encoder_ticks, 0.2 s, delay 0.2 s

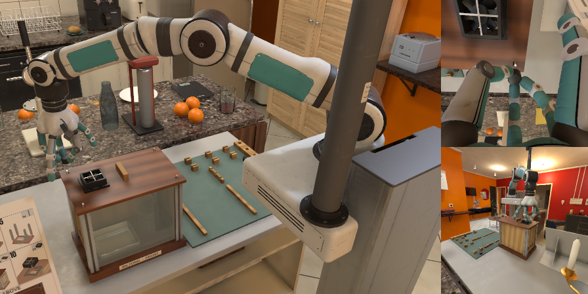R joints -46 62 50 0 68 9, 560 523 315, 0 0 -100, 79 61 0, 16, tips 0 -16 146, 89 -29 145, 10 13 146, -9 12 146, -89 -29 145. Torso joints 985. Base. Camera -428 679 935, 70 -47 -53, -53 -84 5
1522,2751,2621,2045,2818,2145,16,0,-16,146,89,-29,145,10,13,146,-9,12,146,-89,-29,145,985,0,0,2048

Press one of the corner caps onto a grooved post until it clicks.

1521,2755,2620,2046,2814,2144,0,0,12,125,90,-29,145,-5,-10,128,5,-8,130,-90,-30,145,985,0,0,2048
